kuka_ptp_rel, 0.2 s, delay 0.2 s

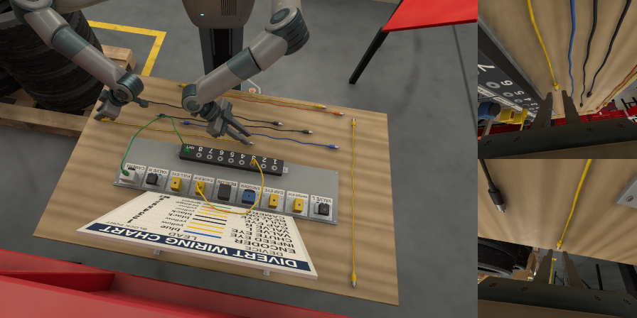R joints 112 45 -130 112 -101 104 -21, 534 -463 905, -8 -70 -71, 99 -12 0, 24. L joints 106 -1 -123 84 -89 100 -25, 644 99 904, 17 68 -71, -97 24 -1, 24. Torso joints 632. Base. Camera 1110 37 1773, -40 3 -92, 2 100 2

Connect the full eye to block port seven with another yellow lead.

R: PTP_REL {A1 -0.74, A2 -0.40, A3 0.01, A4 -0.72, A5 0.05, A6 -0.28, A7 0.38}
L: PTP_REL {A1 -0.45, A2 -0.08, A3 -0.22, A4 -0.17, A5 -0.27, A6 -0.24, A7 0.14}
